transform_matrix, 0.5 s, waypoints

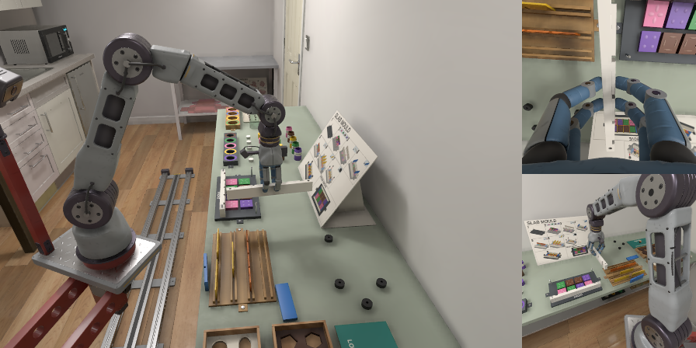R 601 -443 153, 0 -1 -100, 86 51 0, 12, tips 19 -14 146, 18 14 146, -18 14 146, -18 -14 146. Base. Camera -228 -739 708, 80 32 -50, 36 -93 -1
matrix: -0.510 0.860 0.000 0.601 0.860 0.510 -0.006 -0.443 -0.005 -0.003 -1.000 0.153; gripper: 0.012; thumb: 0.019 -0.014 0.146; index: 0.018 0.014 0.146; middle: -0.018 0.014 0.146; ring: -0.018 -0.014 0.146
base: 0.000 0.000 0.000

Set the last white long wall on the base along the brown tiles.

matrix: -0.915 0.403 0.001 0.656 0.403 0.915 -0.009 -0.397 -0.005 -0.007 -1.000 0.153; gripper: 0.001; thumb: 0.019 0.009 0.134; index: 0.018 -0.018 0.127; middle: -0.018 -0.019 0.127; ring: -0.018 0.019 0.127
